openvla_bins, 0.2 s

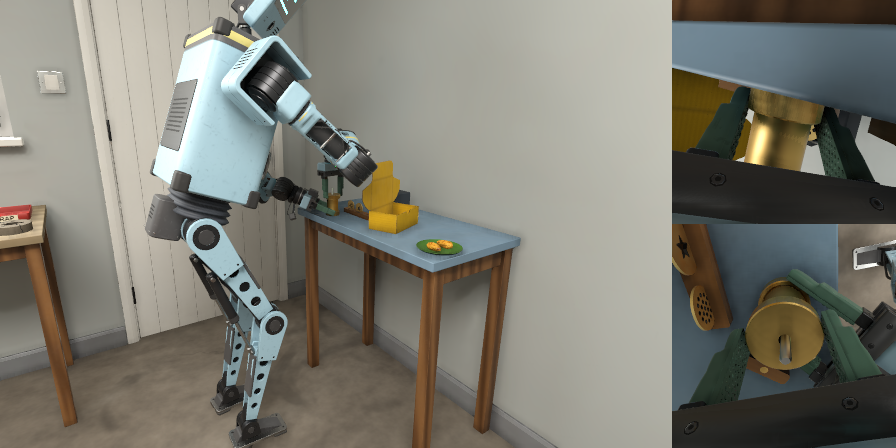R -12 -115 1521, 0 96 27, -78 17 -60, 59. L -13 -52 1541, 92 39 4, 7 -27 96, 53. Base. Camera 1140, 0 -96 -28

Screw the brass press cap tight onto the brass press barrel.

128 128 128 128 128 128 161 128 128 128 128 128 128 100 128 128 128
